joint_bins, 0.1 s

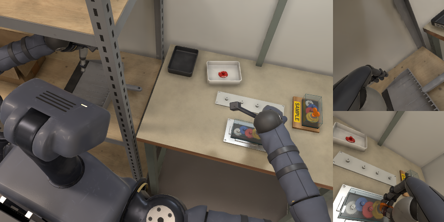R joints 107 79 -106 119 64 -65 54, 509 -360 74, 0 0 -100, 99 -13 0, 1, tips 15 39 124, 24 53 126, 7 56 125, -10 40 60, -21 40 54. L joints 64 68 -52 125 57 -89 59, 498 300 100, 0 0 -100, -98 -18 0, 96, tips 15 12 123, 21 -106 124, 4 -106 125, -13 -107 122, -28 -104 102. Torso joints 534. Camera -77 -306 982, 47 24 -85, 44 -90 0

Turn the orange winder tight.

125 116 130 127 122 100 173 0 128 128 128 128 128 128 128 128 128 128 128 128 128 128 128 128 128 128 128 128 128 128 255 128 128 128 128 128 128 128 128 128 128 128 128 128 128 128 128
